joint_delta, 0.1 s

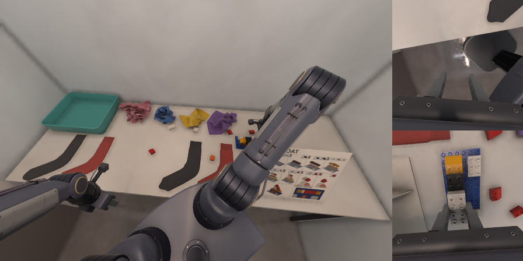R joints 71 30 3 99 -16 32 -110, 210 -597 90, 0 -1 -100, 79 -61 1, 31. L joints -29 14 -25 137 -25 35 -27, 293 198 201, 0 0 -100, -80 -60 0, 44. Torso joints 587. Base. Head -33 55. Camera 33 -41 810, 49 -31 -82, -54 -84 0

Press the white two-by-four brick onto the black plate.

R500500500501500500500515 B500500500 E500500
